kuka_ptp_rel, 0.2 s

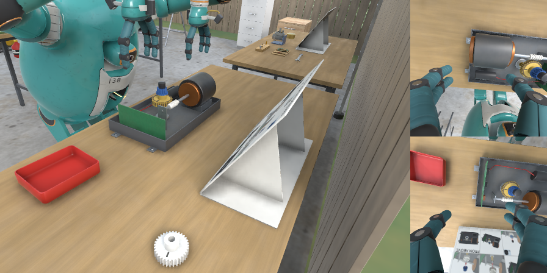R joints 114 76 -52 124 118 -106 -15, 369 -185 1063, 1 0 -100, -10 100 0, 98, tips 0 -59 146, 12 56 147, -12 56 147. L joints 113 66 -58 125 -70 100 -2, 375 129 1009, 0 0 -100, 0 -100 0, 97, tips 0 59 146, 12 -55 147, -12 -55 147. Torso joints 408. Base. Camera 810 -751 1272, -33 78 -53, 90 43 7

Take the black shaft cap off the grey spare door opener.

R: PTP_REL {A1 0.76, A2 -3.14, A3 -0.77, A4 0.48, A5 -0.62, A6 0.70, A7 1.09}
R: GRIP(82.9)
R: SET_thumb({thumb_x 0.0, thumb_y 3.7, thumb_z -0.1})
R: SET_index({index_x 0.0, index_y -6.7, index_z -0.3})
R: SET_middle({middle_x 0.0, middle_y -6.7, middle_z -0.3})
L: PTP_REL {A1 -1.75, A2 2.68, A3 0.47, A4 4.73, A5 0.08, A6 -1.52, A7 1.42}
L: GRIP(82.0)
L: SET_thumb({thumb_x 0.0, thumb_y -4.3, thumb_z -0.1})
L: SET_index({index_x 0.0, index_y 7.6, index_z -0.3})
L: SET_middle({middle_x 0.0, middle_y 7.6, middle_z -0.3})
